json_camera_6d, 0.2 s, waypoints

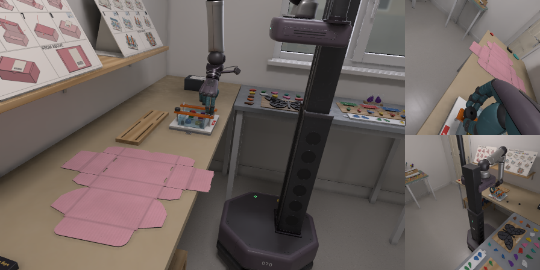R 37 -107 1244, -7 90 42, -22 40 -89, 18, tips 15 30 124, 23 62 125, 5 64 124, -10 42 56, -22 42 51. Base. Camera 1294, 7 -91 -42
{"arm": {"position": [0.037, -0.107, 1.244], "rotation": [0.972, 0.158, -0.173, -0.223, 0.395, -0.891], "gripper": 0.018, "thumb": [0.015, 0.030, 0.124], "index": [0.023, 0.062, 0.125], "middle": [0.005, 0.064, 0.124], "ring": [-0.010, 0.042, 0.056], "little": [-0.022, 0.042, 0.051]}, "base": [0.000, 0.000, 0.000]}

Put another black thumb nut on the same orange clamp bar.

{"arm": {"position": [0.039, -0.108, 1.245], "rotation": [0.972, 0.158, -0.173, -0.223, 0.393, -0.892], "gripper": 0.004, "thumb": [0.017, 0.050, 0.118], "index": [0.022, 0.053, 0.122], "middle": [0.006, 0.056, 0.121], "ring": [-0.011, 0.042, 0.056], "little": [-0.021, 0.042, 0.051]}, "base": [0.000, 0.000, 0.000]}
